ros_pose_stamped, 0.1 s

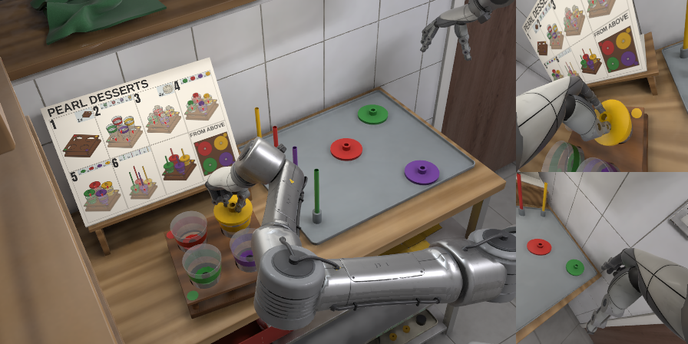R 675 -272 246, 0 0 -100, 94 34 0, 104, tips 9 -10 133, 25 112 135, 6 113 135, -11 113 131. L 631 470 142, 1 0 -100, -91 -42 -1, 8, tips 16 -33 133, 17 -67 135, 7 -49 68, -11 -46 60. Base. Camera -228 864 1112, 64 -36 -68, -55 -83 -8
right_pose: {position: {x: 0.6746, y: -0.2719, z: 0.2464}, orientation: {x: -0.573, y: -0.819, z: 0.001, w: 0.001}}
right_gripper: {position: 0.1037}
right_thumb: {thumb_x: 0.0088, thumb_y: -0.0100, thumb_z: 0.1331}
right_index: {index_x: 0.0249, index_y: 0.1122, index_z: 0.1349}
right_middle: {middle_x: 0.0065, middle_y: 0.1127, middle_z: 0.1353}
right_ring: {ring_x: -0.0113, ring_y: 0.1131, ring_z: 0.1313}
left_pose: {position: {x: 0.6311, y: 0.4697, z: 0.1416}, orientation: {x: -0.844, y: 0.536, z: -0.006, w: 0.002}}
left_gripper: {position: 0.0084}
left_thumb: {thumb_x: 0.0158, thumb_y: -0.0333, thumb_z: 0.1335}
left_index: {index_x: 0.0170, index_y: -0.0667, index_z: 0.1348}
left_middle: {middle_x: 0.0072, middle_y: -0.0490, middle_z: 0.0675}
left_ring: {ring_x: -0.0107, ring_y: -0.0464, ring_z: 0.0600}
base: {forward: 0.0000, left: 0.0000, turn_left: 0.000}

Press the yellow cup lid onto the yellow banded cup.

right_pose: {position: {x: 0.6746, y: -0.2718, z: 0.2464}, orientation: {x: -0.573, y: -0.819, z: 0.001, w: 0.001}}
right_middle: {middle_x: 0.0065, middle_y: 0.1127, middle_z: 0.1354}
right_ring: {ring_x: -0.0114, ring_y: 0.1130, ring_z: 0.1314}
left_pose: {position: {x: 0.6310, y: 0.4696, z: 0.1417}, orientation: {x: -0.844, y: 0.536, z: -0.006, w: 0.002}}
left_gripper: {position: 0.0000}
left_thumb: {thumb_x: 0.0168, thumb_y: -0.0453, thumb_z: 0.1305}
left_index: {index_x: 0.0189, index_y: -0.0538, index_z: 0.1308}
left_middle: {middle_x: 0.0071, middle_y: -0.0482, middle_z: 0.0682}
left_ring: {ring_x: -0.0107, ring_y: -0.0455, ring_z: 0.0606}
base: {forward: 0.0000, left: 0.0001, turn_left: 0.000}
